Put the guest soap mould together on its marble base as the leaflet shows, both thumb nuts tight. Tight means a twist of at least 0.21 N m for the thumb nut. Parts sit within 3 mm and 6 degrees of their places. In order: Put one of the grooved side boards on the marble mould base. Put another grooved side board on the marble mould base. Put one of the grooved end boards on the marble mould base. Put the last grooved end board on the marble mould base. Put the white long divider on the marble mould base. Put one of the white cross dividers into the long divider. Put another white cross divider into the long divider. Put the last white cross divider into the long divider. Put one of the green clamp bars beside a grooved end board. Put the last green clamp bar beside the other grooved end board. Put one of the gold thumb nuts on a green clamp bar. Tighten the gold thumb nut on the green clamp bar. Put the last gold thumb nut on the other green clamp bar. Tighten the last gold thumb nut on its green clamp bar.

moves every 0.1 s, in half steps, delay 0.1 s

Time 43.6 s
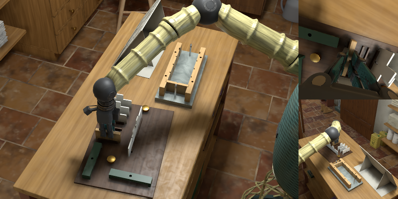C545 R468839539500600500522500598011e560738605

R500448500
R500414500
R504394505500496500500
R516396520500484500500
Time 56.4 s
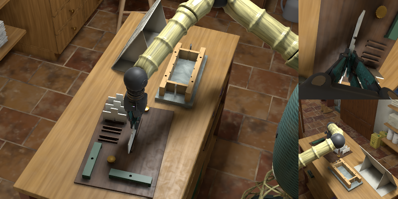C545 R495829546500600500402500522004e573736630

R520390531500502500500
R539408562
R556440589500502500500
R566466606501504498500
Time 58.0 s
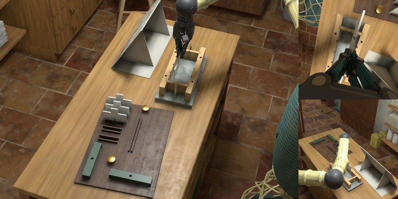C545 R544807626499600499404499529004e647739684

R519548528503502499500
R507538508
R500520500
hold
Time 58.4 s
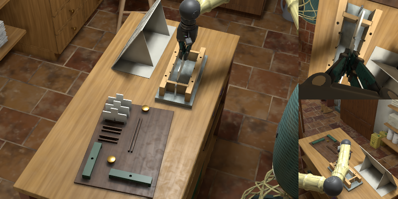C545 R547816632500600500404500530004e653745688

R501500498
hold
hold
hold
R500502500
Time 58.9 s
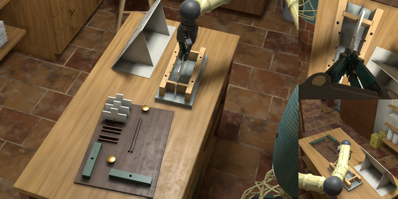C545 R547817632500600500404500530004e653746688

R502506501501500498500
R502508501
R500510500
R501512498
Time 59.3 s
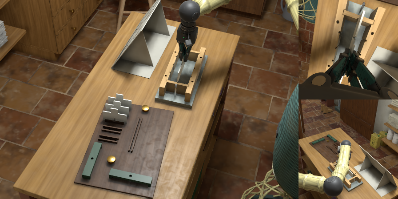C545 R547819632500600501404500530004e653746688

R501512498
R501510498
R501510498
R500510500
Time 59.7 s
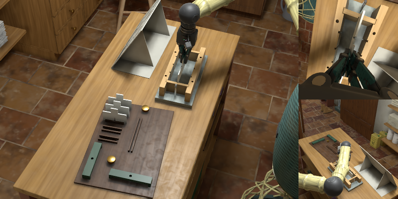C545 R547821632500600501404500529004e653747688

R500510500
R500510500
R501510498
R499510497
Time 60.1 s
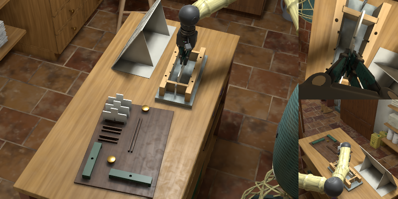C545 R547824632500600501404500530004e652748688

R498510499
R500510500
R500510500
R501510498
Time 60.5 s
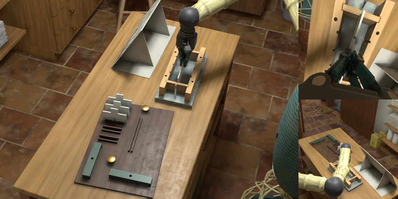C545 R547826632500600501404500530004e652748688

R501510498
R501510498
R500510500
R498510499
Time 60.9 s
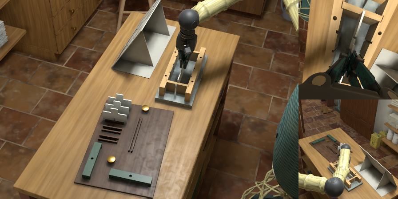C545 R547828632500600501404500529004e652749688

R498510499
R501510498
R501510498
R500510500
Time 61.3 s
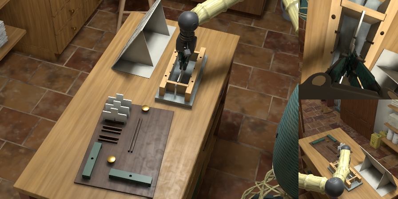C545 R547831632500600501404500530004e651749688

R500512500
R501512498
R501510498
R501510498501500498500
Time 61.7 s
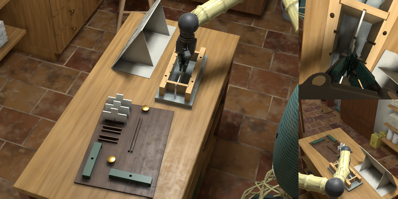C545 R547833632500600500404500530004e651750689

R500512500
R498500499500500500500
hold
hold
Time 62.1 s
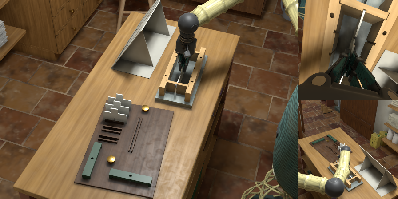C545 R547833632500600500404500530004e651750689

R501500498
hold
hold
R500500500501500498510
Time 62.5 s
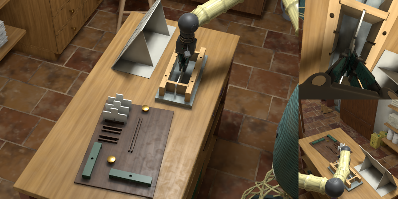C545 R547833632500600500404500530004e651750689

R501500498501500498507
hold
hold
hold
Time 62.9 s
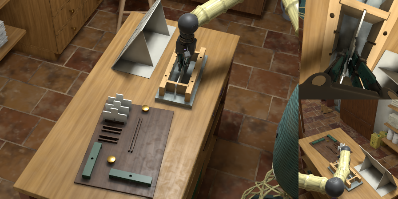C545 R547833632501600501404500530013e650750689

hold
R500476500
R497450496500502500500
R483428486500510500500
R465420472500520500505
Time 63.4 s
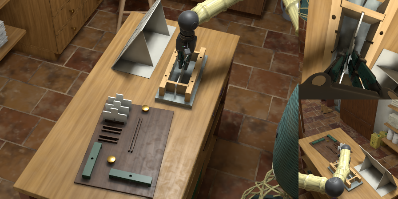C545 R547828632500600501405500530013e651748688

R436440450500536500500
R416466432500548500500
R405486424500554500500
R403492423500556500500
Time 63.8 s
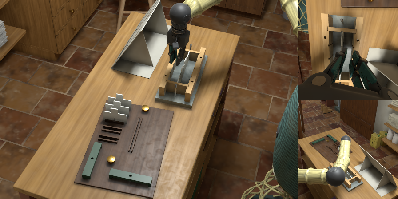C545 R535815622501600500415500553018e638737681

R404494421499558502500
R404498421499558502500e396476435
R403500423499556502500
R403502423499556502500
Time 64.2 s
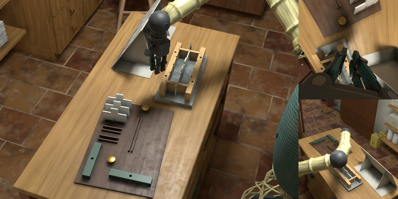C545 R514814605501600500445501583018e614729666

R403504423501558503500
R403506423501556503500
R405512424498554504500
R411520429498552504500
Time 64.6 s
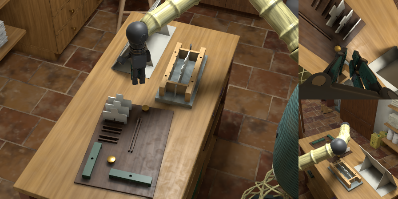C545 R491815586501600500489500599018e589726644

R424526443501546503500
R442532455501534503500
R464534474501520503500
R483530489501510503500
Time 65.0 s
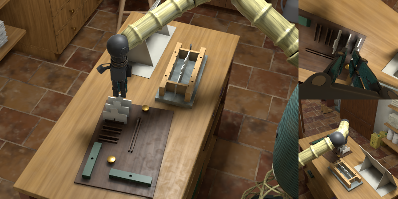C545 R476821574501600500519500598018e577729631

R495518497
hold
hold
hold
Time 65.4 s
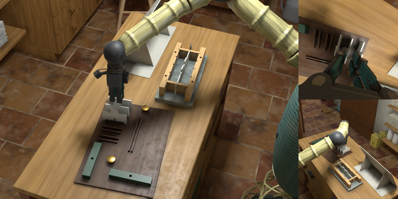C545 R475824573500600500521500598018e576730630

hold
R502500501
hold
hold
R500500500
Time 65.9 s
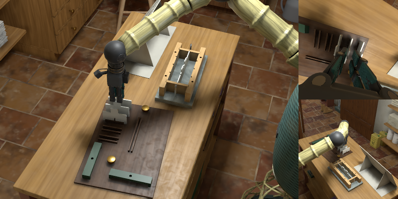C545 R475824573500600500521500598018e576730630

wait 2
R500512500
R500524500
R498532499
R498530499
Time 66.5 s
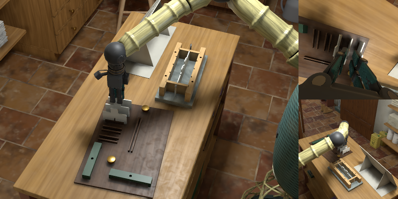C545 R475826574500600500521500598018e575731630

R501526498
R501518498
R500510500
hold
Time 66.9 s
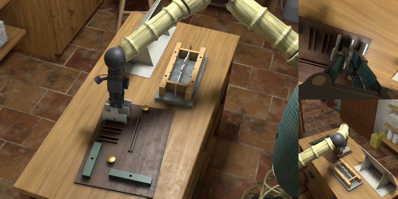C545 R475832573500600500521500598018e574734630

hold
hold
R501500498500500500482
hold
hold
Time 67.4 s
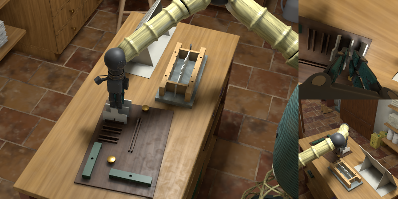C545 R475832573500600500521500598018e574734630

hold
hold
R500498500
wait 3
R500476500
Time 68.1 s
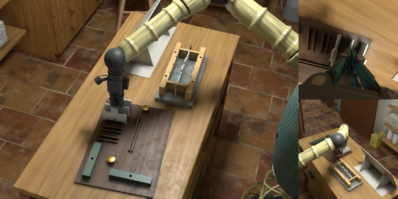C545 R475832573500600500521500598003e574734630

R500446500
R503412499
R506392501
R523388512
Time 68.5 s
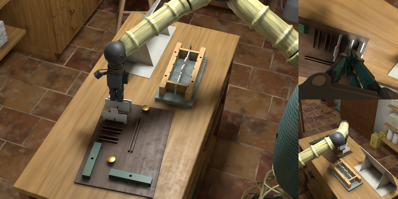C545 R475822573500600500521500598003e576730631

R547404523
R576434541498502499500
R598464555499504497500
R608484565499504497500
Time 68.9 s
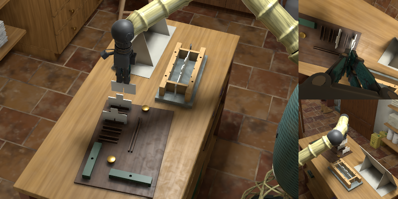C545 R485802579499600500522500598003e588719637

R607490567
R605496570501502498500
R603500574501504498500
R601502579
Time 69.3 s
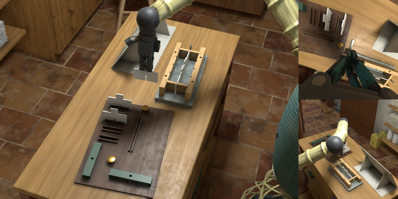C545 R507799594499600500524500597003e609715654

R597502582499504497500
R592502586
R588502590501504498500
R583504595
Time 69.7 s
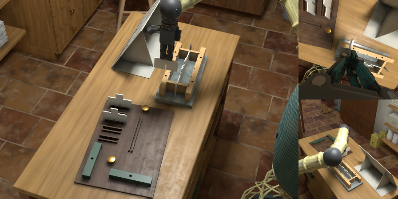C545 R528799612499600499526501596003e633718669

R579508597501502498500
R571516600501504498500
R561522598
R545536576502502496500
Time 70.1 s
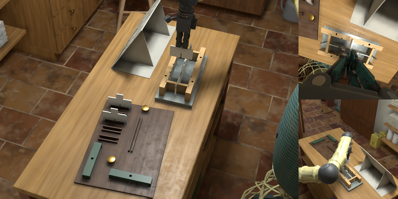C545 R545801633499600499529501596003e655727680

R529548552
R512546525
R503536506
R500520500
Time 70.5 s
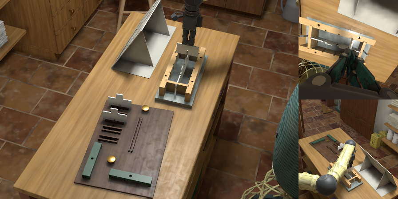C545 R551810645500600500530500596003e664735685

hold
hold
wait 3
R500498496
hold
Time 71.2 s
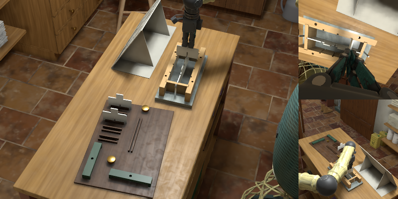C545 R551812646500600500530500596003e664735685

hold
hold
R500500500
R500504500499500502500
R500508500
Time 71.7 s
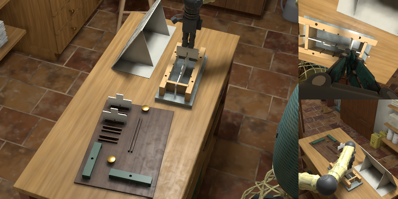C545 R551812645500600500530500596003e663735685

R500510500
R501512498
R501510498
R501510498e500512504
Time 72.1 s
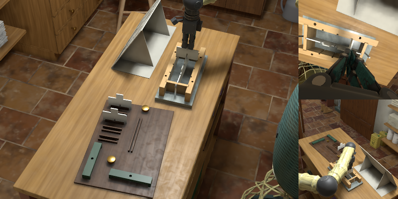C545 R551814645500600500530501595003e664736686

R499510497
R498512499
R500510500
R501510498
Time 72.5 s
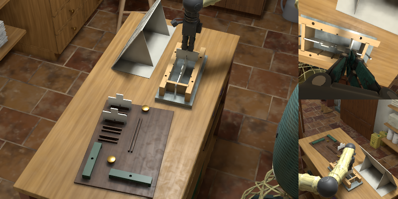C545 R551817645499600500530500595003e663738686

R501510498
R499510497
R498510499
R500510500
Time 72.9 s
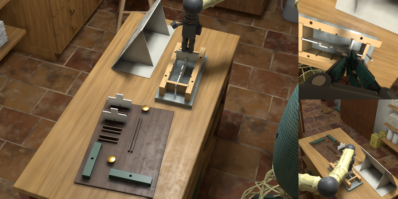C545 R551819645499600500530500595003e663739687

R501512498
R501512498
R500510500
R500510500
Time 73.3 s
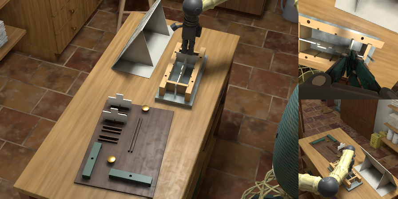C545 R551822645500600500530500596003e662739687

R499510497
R499510497
R501510498
R500510500
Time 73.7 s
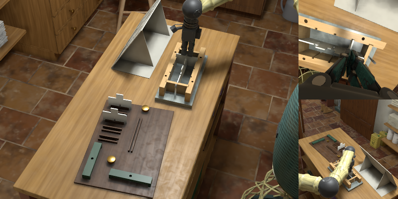C545 R551824645499600500530500596003e662740687

R500510500
R500510500
R501510498
R499510497
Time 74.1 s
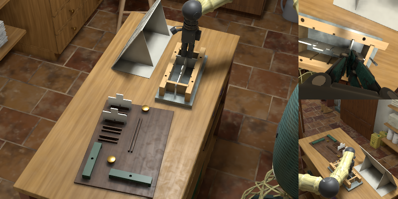C545 R551827645499600500530501596003e661741687

R499512497
R500512500
R500508500
hold
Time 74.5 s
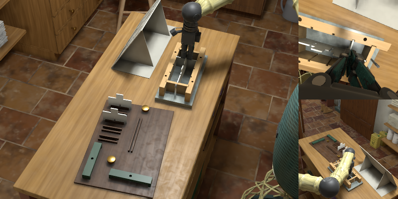C545 R551828645499600500530500595003e661741687

hold
R500504500
R500502500500500500510
R500500500500500500507
hold
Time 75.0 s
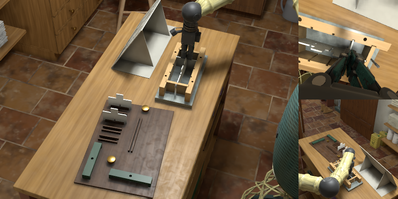C545 R551829645500600500530501595011e661741687

hold
hold
hold
R501474498
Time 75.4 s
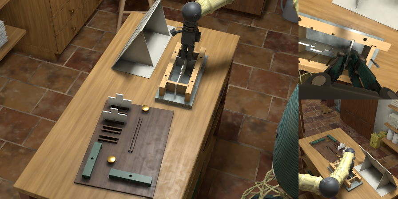C545 R551828645500600500530501596013e661741687

R499448493
R489430465
R477432433500500500505
R458450405500498500500
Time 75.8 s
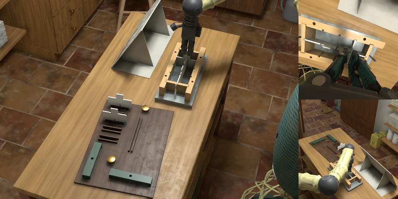C545 R549816638499600500530501595014e659734684

R444472393500496500500
R428488393e391454453
R418496399498496499500
R409500408498496499500
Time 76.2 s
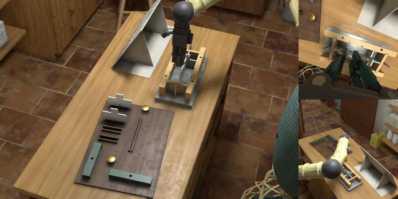C545 R535812616500600500527500596018e637723674

R400500417500496500500
R393500424
R389500431499498502500
R385504438499496502500
